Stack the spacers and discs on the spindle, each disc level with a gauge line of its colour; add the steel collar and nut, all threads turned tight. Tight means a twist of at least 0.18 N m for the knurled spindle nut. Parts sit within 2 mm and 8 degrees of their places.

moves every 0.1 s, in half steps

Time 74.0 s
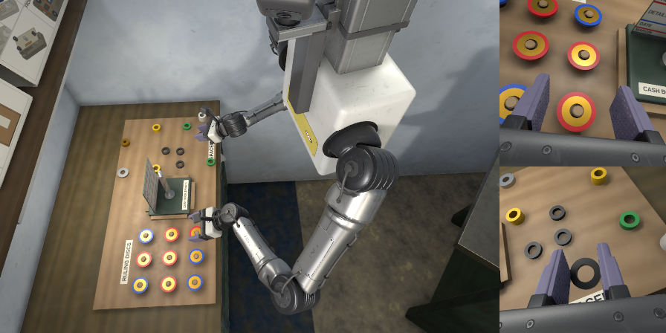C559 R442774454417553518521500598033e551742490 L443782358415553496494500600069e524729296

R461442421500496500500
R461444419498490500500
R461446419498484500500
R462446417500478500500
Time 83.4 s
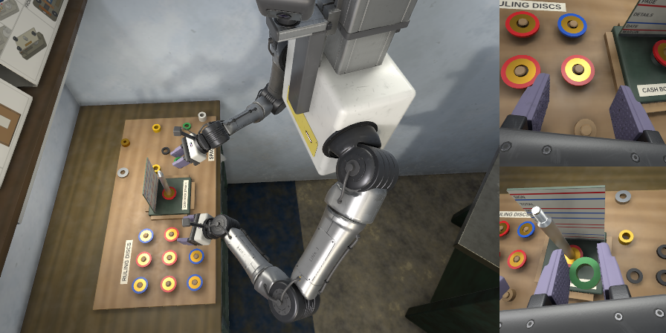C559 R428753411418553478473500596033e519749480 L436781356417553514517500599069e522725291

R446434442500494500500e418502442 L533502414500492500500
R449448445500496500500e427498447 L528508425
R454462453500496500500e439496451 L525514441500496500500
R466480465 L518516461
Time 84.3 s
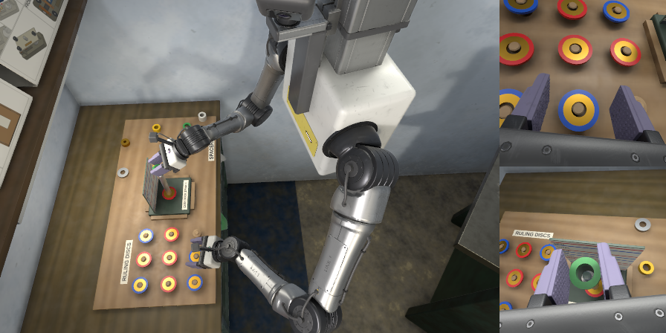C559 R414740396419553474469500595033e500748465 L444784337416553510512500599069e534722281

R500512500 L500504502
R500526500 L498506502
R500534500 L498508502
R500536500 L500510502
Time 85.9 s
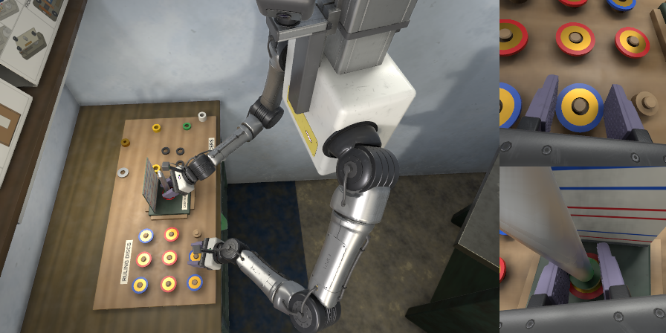C559 R414783395419553474469500595033e511750464 L444791338416553510512500599052e535725285

hold
hold
L500500500500500500495
R502498502
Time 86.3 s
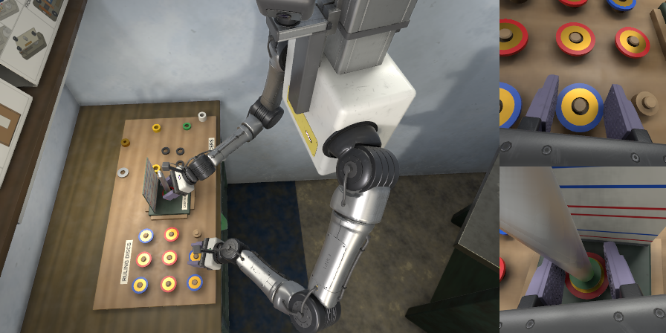C559 R414783395419553474469500595046e511750464 L444791338416553510512500599051e535725285

R511498504 L500490500
R524498512 L498478502
R539494526 L495462509
R548490545500504500500 L489450522
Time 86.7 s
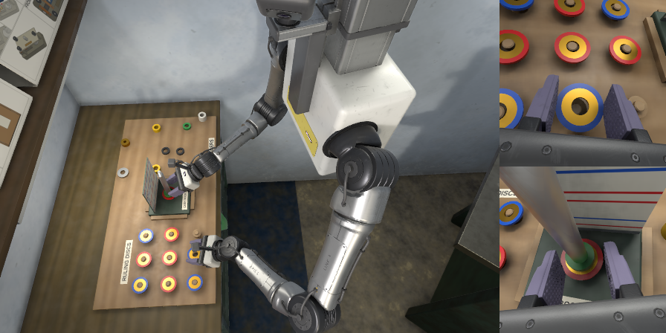C559 R421782399419553474469500595046e515751467 L443785339416553510512500599051e534723283

R550490571500510500500e564498544 L480440538
R543490590500516500504e570494546 L474438553
R533490602500522500500 L471438559
R523490608500526500500 L468440564
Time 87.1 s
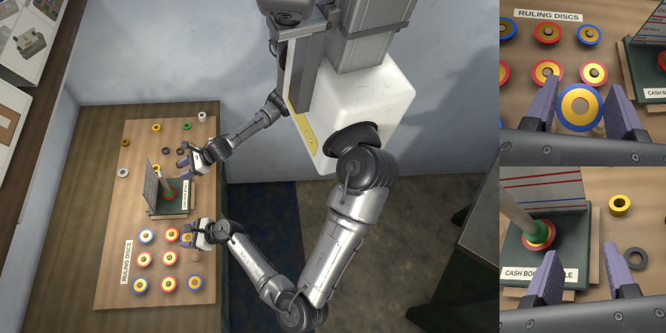C559 R429780419417553485482500598046e529749477 L438772350416553510512500599051e526721284

R515492609500530500500 L467442562
R512494612500532500500e550488520 L468442564500502500500
R512494612502532500500e549490514 L468442564500504500500
R512496612502532500500 L468444564500504500500
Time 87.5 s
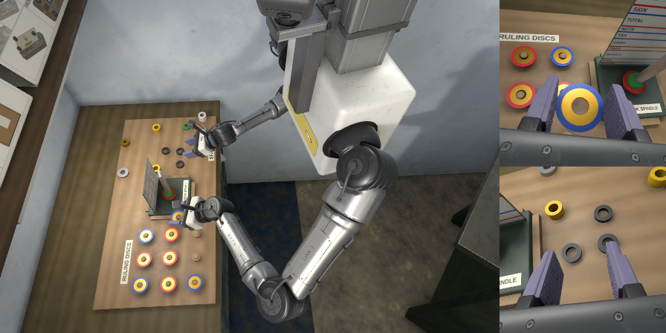C559 R432779443416553504505500600050e539747483 L431759364416553512514500599051e515719290

R510496612500534502500 L468444566500504500500
R510496612500534502500 L466444568500506500500
R511498610500532500500 L466446566500506500500
R511500610500530500500e525488514 L466448566500506502500
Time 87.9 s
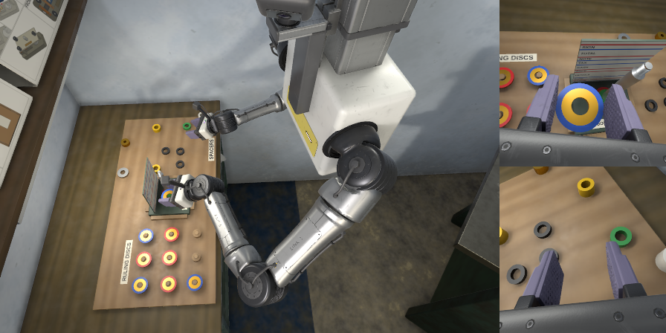C559 R434778464418553522526500597050e546744487 L425749376417553514517500599051e503717298

R514504611500526500500e523488515 L467452570
R515506609500524500500 L467458570500504500500
R515508595502520500500 L468472566
R512510577502514500500 L470484555500502500500
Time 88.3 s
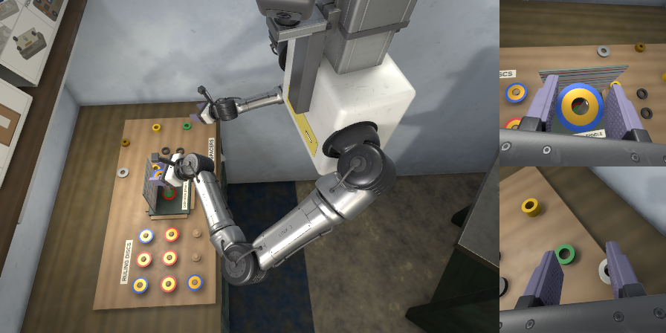C559 R437779489424553537544500590050e550741491 L417740393417553517520500598051e492714310

R510516551500508500500 L482500539
R507516529 L490508524
R504512512 L495508509
L498504500
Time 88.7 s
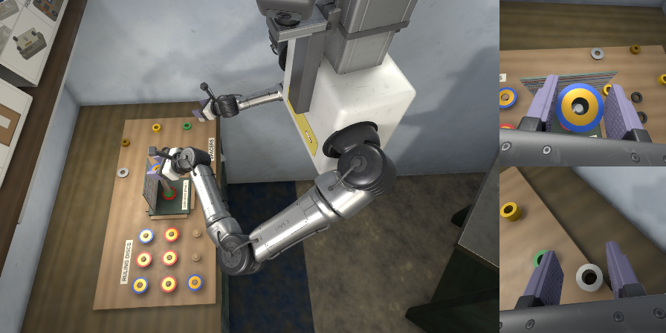C559 R439782495424553539546500589050e551740494 L414741397417553517520500598051e489714316

hold
hold
R500502498 L502512500
R502506500 L502524502
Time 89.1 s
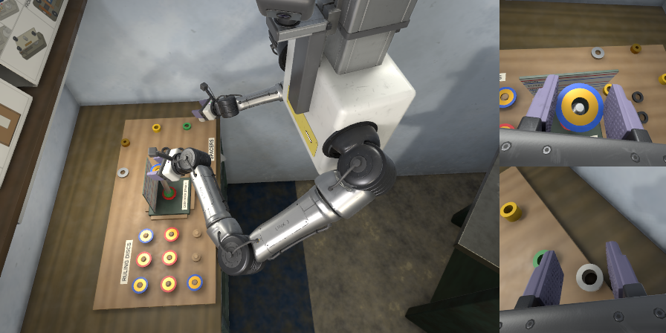C559 R438782494424553539546500589050e551740494 L414743397417553517520500598051e490714316

R502510502 L502530502
R503514504 L500532502
R502518502 L498536500
R502522500 L500544500
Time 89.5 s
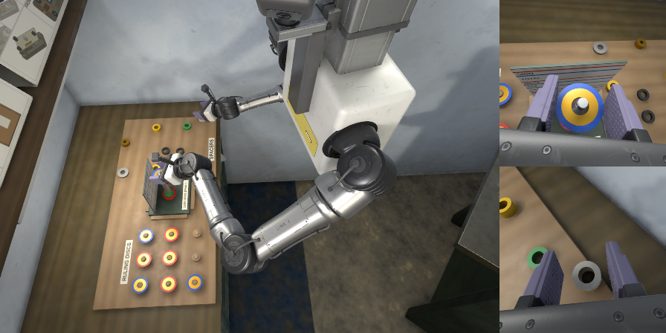C559 R439786495424553539546500589050e552740493 L414751397417553517520500598051e491717317

R500522500 L502560500
R500522500 L500574500
R500520500 L500584500
R500518500 L502586500
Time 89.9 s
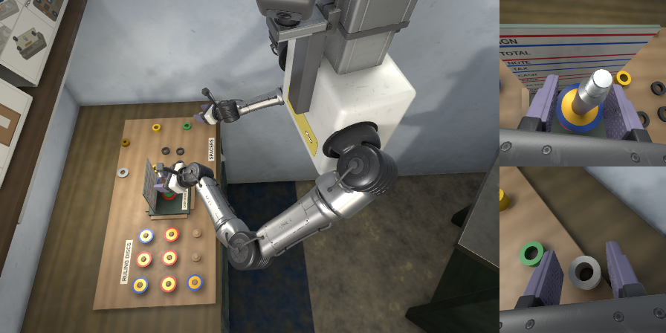C559 R439790495424553539546500589050e551741491 L414767397417553517520500598051e495723321

R500512500 L502580500
R500508500500500500479 L500570500
L500552500
L500532500500502500514
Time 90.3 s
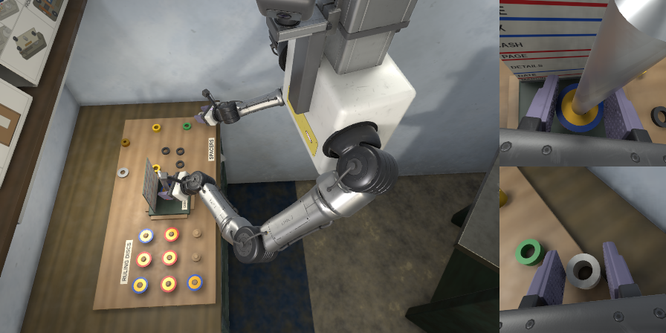C559 R439792495424553539546500589045e551742490 L415779397417553517520500598051e499728327

L500514500
L502504500
R500500500500500500492
R500498500
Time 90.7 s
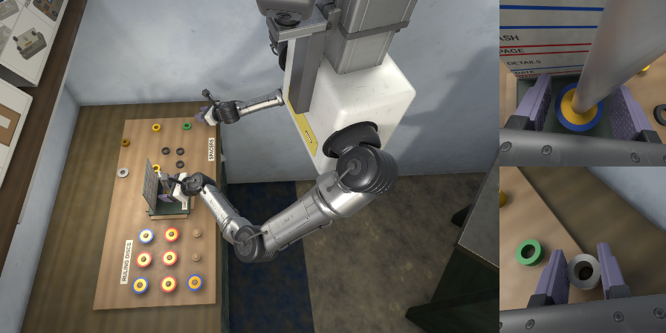C559 R439792495424553539546500589034e551742490 L415781397417553518521500598065e499728328

R500488500 L508498497
R500474498500500500504e505496505 L517496491
R495460481500496500500e503496508 L529496479
R489448459500494500500e499498506 L537496466500498500500
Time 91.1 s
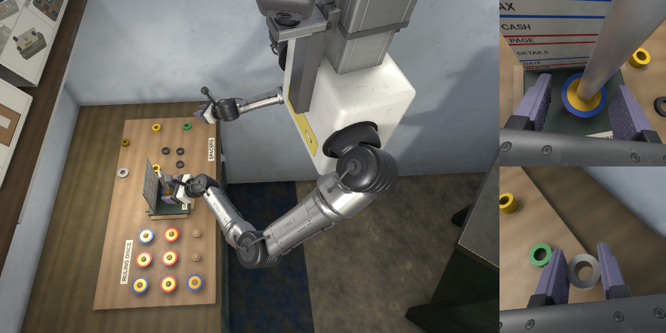C559 R438785492424553537544500590034e551741491 L419781394417553518521500598065e501729324

R484442436500490500500e490502504 L538494447500490500500
R479442418500484500500e482506501 L534494436500480500504
R475444409500480500500e473508498 L525496431500474500500
R475446405500478500500e467508499 L518496434500472500500
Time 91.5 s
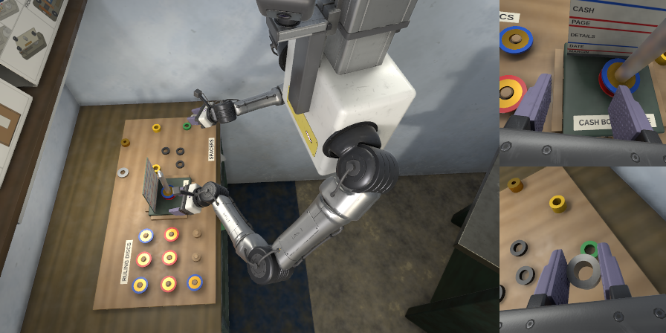C559 R435774477421553530535500594034e548742491 L426780382415553508509500600065e508731314

R475448405500476500500e463510498 L510496438500472500500
R475450405500474500500e457510499 L505498442500472500500
R474450403500472500500e451512498 L503500445500472500500
R474450403500472500500e446512494 L502500447500472500500
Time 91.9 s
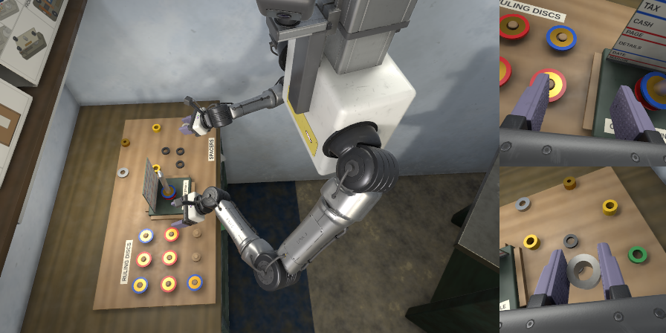C559 R429762454416553512514499599034e539745490 L427779368416553488486500599069e513732311

R474452403500472500500e442512491 L500500447500472500500
R474452401498470500500e437510486 L497500446500472500500
R474454401498472500500 L495502446500472500500
R476454401500472500500 L493502446498472500500
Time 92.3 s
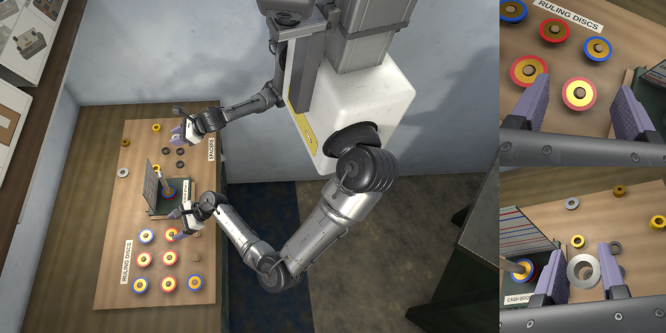C559 R424753435415553497496500600034e525747487 L427779358420553473468500595069e515733310

R476456401500474500500 L491502447500472500500
R474456401500476500500e430506456 L489502445500472500500
R476458401500478500500e434506444 L488506437500472500500
R476462403500480500500e436504441 L486508435500474500500
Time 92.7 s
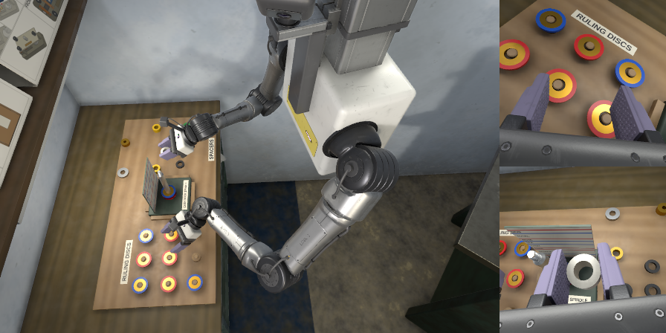C559 R418743411418553480476499597034e510748477 L424780344428553455447500585069e515733311

R478470412498484500500e444500444 L484512440500478500500
R482478426498488500500e457498448 L484514450500482500500
R487490445 L488516465
R492498465500498500500 L493516481
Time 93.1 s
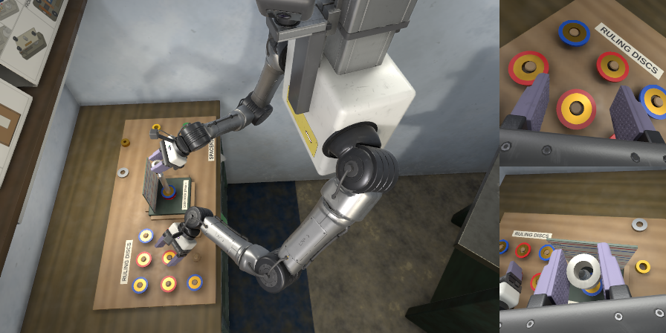C559 R415739397419553474470500595034e501748466 L422783334433553448439500579069e514733311

R497500484 L497510492
R499500496 L500504500
hold
hold
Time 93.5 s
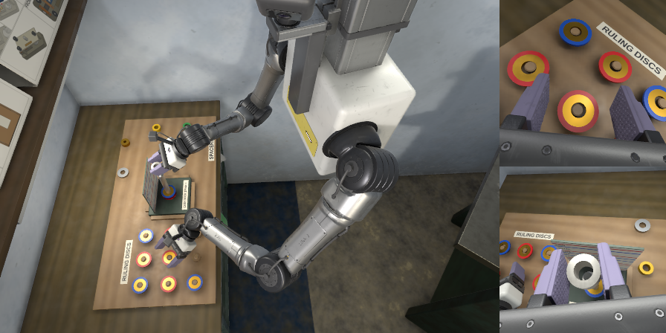C559 R414739395419553474470500595034e500748464 L421784334433553448439500579069e514733311

R500512500 L500502500
R500524500 L498504500
R502530500 L500508502
R502532500 L500510502
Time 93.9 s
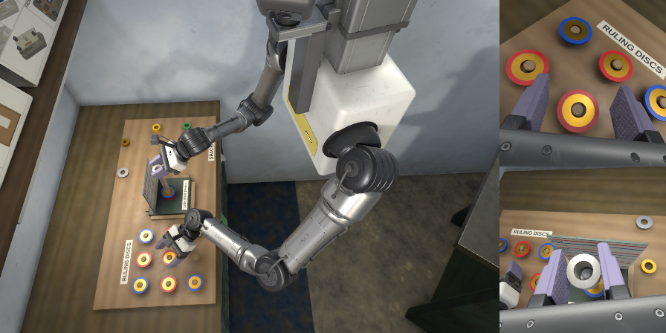C559 R415744395419553474470500595034e501749465 L421786334433553448439500579069e514733312

R500536500 L500512502
R500544500e517502503 L500512502
R500558500e523504502 L500514500
R500572500e523504502 L502514498
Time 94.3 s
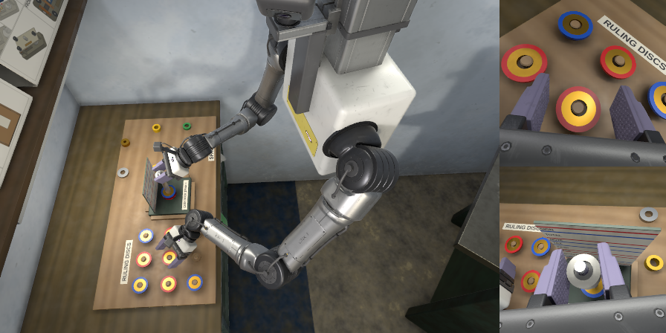C559 R414755395419553474470500595034e505749466 L421788334433553448439500579069e514733313

R500582500e523504502 L502514500
R500584500e520504499 L500512502
R500578500e517504495 L500508500
R500570500e513504492 L500504500500500500479
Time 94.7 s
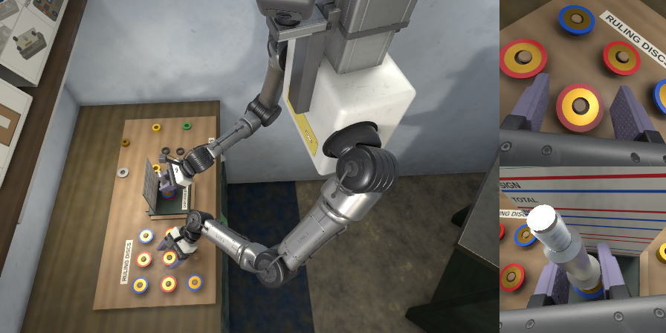C559 R415772395419553474470500595034e509750466 L421790334433553448439500579069e514734314

R500550500e509502492 L500502500
R500532500500498500512e505502495
R500514500e502500498
hold
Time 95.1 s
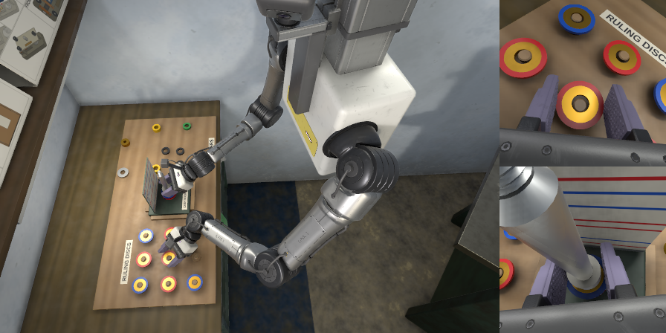C559 R415778395419553473469500595044e510750465 L422791334433553448439500579052e514734314

hold
R502500500 L498498500500500500495
R507500503 L498488500500500500495
R513498506 L498474500
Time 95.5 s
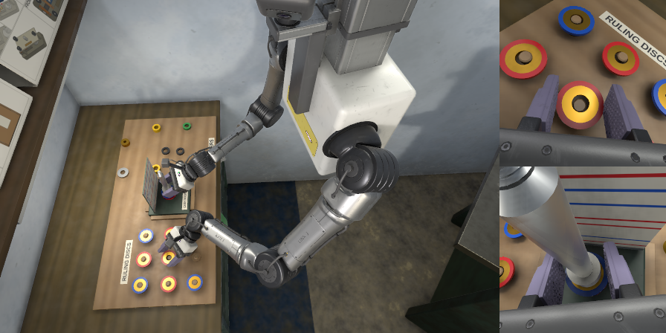C559 R416778396419553473469500595046e511750465 L422789335433553448439500579051e514734314

R520498511 L498454511498504500500
R529498516 L498438523498510500500
R535498527 L495426543500518500500
R536498537500502500504 L493422558500526500500
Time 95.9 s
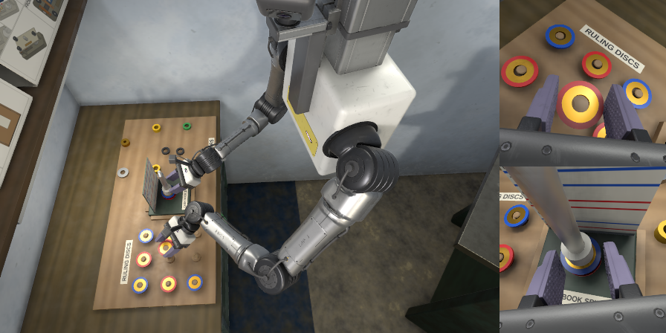C559 R421778399419553473469500595046e516751470 L421778339430553453445500583051e513732310

R529500544 L490422566500532500500
R522502547 L490428566500534500500
R514504550 L491434568500536502500
R509506553500502500500e520492539 L491440568500536502500
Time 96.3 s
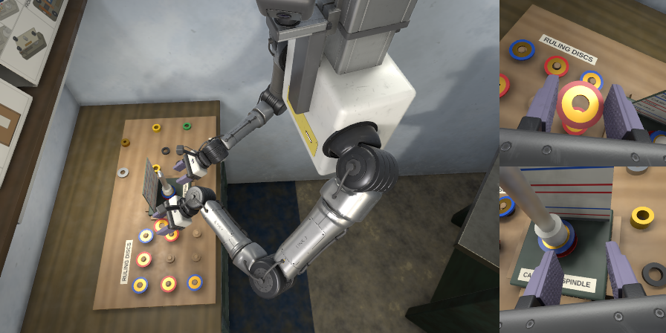C559 R426778409419553474470500595050e521749479 L419762354420553472467500594051e510728306

R501506555500506500500e521494527 L493444570500536500500
R496508553500510500500 L491444570500536500500
R488510553500514500500 L490446575500536500500
R484514553500514500500 L491450580500536500500
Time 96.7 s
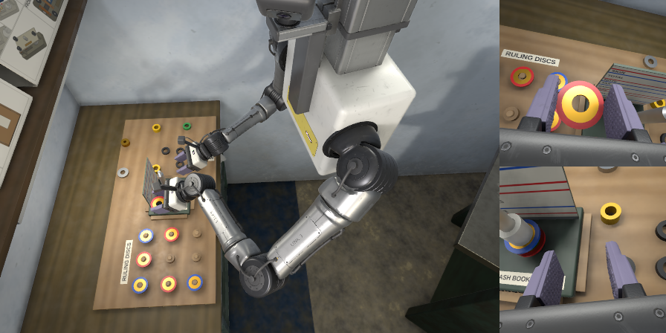C559 R425780422417553481477500597050e525748484 L417749371415553497496500600051e504723306

R480516550500514500500 L490452589502534500500
R477518548502514500500 L491458595502532500500
R480520538502510500500 L492470588500526500500
R482522529500506500500 L492484574500520500500
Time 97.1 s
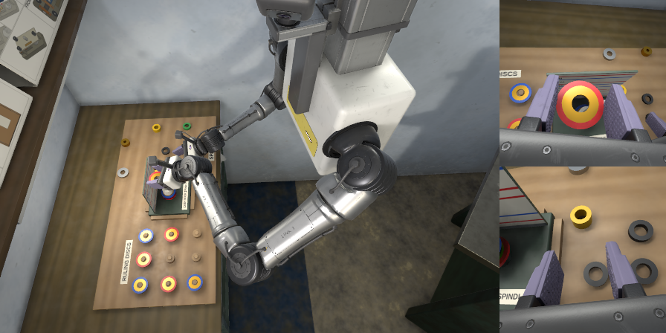C559 R421784431416553488485500599050e525748485 L415741390416553515518500598051e495718312

R491520518 L494496554
R495514507 L497504535500504500500
R498508500 L501504516
hold
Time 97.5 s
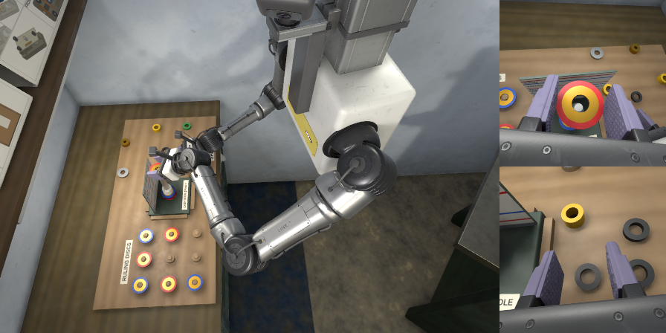C559 R419787433416553488486500599050e524748485 L415741397417553518521500598051e492718317

hold
L500500500
L500502500
R500502500 L502512500
R500506500 L506522499
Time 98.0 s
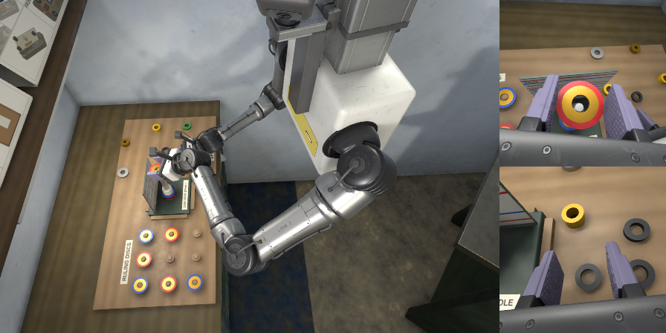C559 R419787433416553488486500599050e524748485 L415742397417553518521500598051e493718317

R500510502e507502491 L506530499
R500512502 L502534500
R502516500 L500540500
R500518500 L500548502
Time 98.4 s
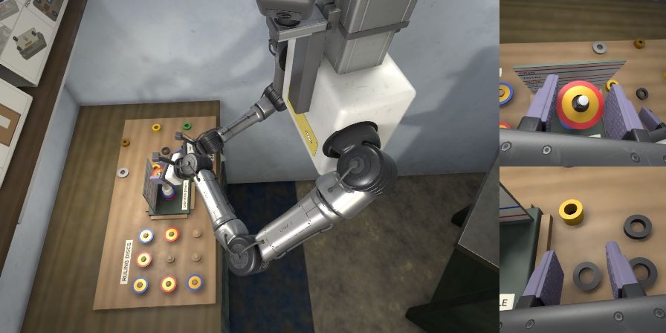C559 R419789433416553488486500599050e525748483 L415748397417553518521500598051e495721318

R500518500 L500566500
R500514500 L500576500
R500510500 L500580500
R500506500500500500479 L500572500
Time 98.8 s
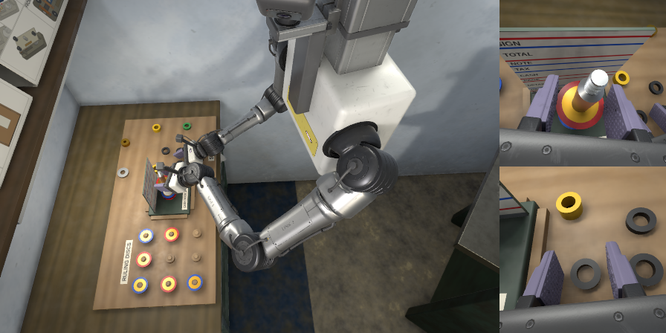C559 R420793433416553488486500599050e525749481 L415765397417553518521500598051e499726322

L502554500
L502534500500500500514
L500516500
hold
